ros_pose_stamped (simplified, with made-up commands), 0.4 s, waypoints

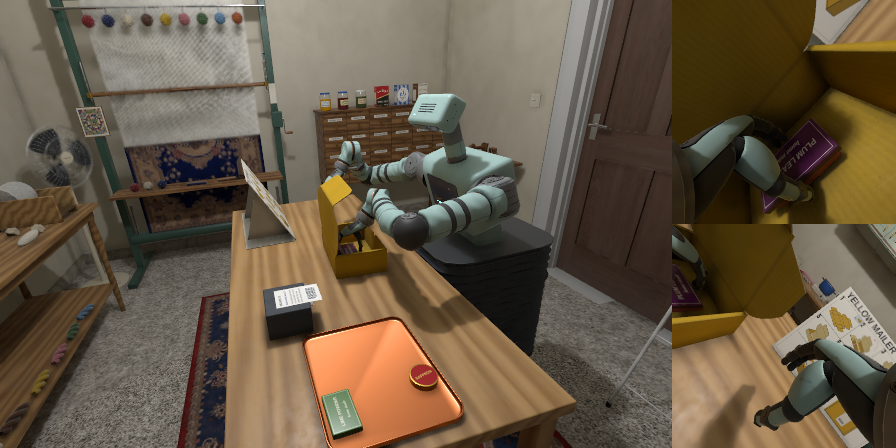R 485 -274 136, 0 1 -100, 98 21 1, 67, tips 12 0 104, 18 79 105, 4 80 105. L 503 -9 31, 3 0 -100, -100 4 -3, 65, tips 13 0 105, 18 -78 105, 3 -78 106. Base. Camera 788 999 576, -22 -90 -39, -96 26 -6
right_pose: {position: {x: 0.4850, y: -0.2744, z: 0.1356}, orientation: {x: -0.627, y: -0.779, z: -0.004, w: 0.000}}
right_gripper: {position: 0.0673}
right_thumb: {thumb_x: 0.0124, thumb_y: -0.0005, thumb_z: 0.1042}
right_index: {index_x: 0.0177, index_y: 0.0792, index_z: 0.1051}
right_middle: {middle_x: 0.0036, middle_y: 0.0797, middle_z: 0.1051}
left_pose: {position: {x: 0.5035, y: -0.0086, z: 0.0312}, orientation: {x: -0.692, y: 0.722, z: -0.010, w: 0.012}}
left_gripper: {position: 0.0652}
left_thumb: {thumb_x: 0.0125, thumb_y: -0.0001, thumb_z: 0.1046}
left_index: {index_x: 0.0181, index_y: -0.0779, index_z: 0.1053}
left_middle: {middle_x: 0.0034, middle_y: -0.0779, middle_z: 0.1058}
base: {forward: 0.0000, left: 0.0000, turn_left: 0.000}

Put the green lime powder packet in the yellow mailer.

right_pose: {position: {x: 0.4850, y: -0.2745, z: 0.1355}, orientation: {x: -0.627, y: -0.779, z: -0.003, w: 0.000}}
right_gripper: {position: 0.0676}
right_thumb: {thumb_x: 0.0125, thumb_y: -0.0006, thumb_z: 0.1042}
right_index: {index_x: 0.0176, index_y: 0.0794, index_z: 0.1051}
right_middle: {middle_x: 0.0036, middle_y: 0.0799, middle_z: 0.1051}
left_pose: {position: {x: 0.4924, y: -0.0027, z: 0.1027}, orientation: {x: -0.692, y: 0.722, z: -0.010, w: 0.012}}
left_gripper: {position: 0.0657}
left_thumb: {thumb_x: 0.0126, thumb_y: 0.0009, thumb_z: 0.1045}
left_index: {index_x: 0.0181, index_y: -0.0780, index_z: 0.1052}
left_middle: {middle_x: 0.0035, middle_y: -0.0782, middle_z: 0.1058}
base: {forward: 0.0001, left: -0.0001, turn_left: 0.000}
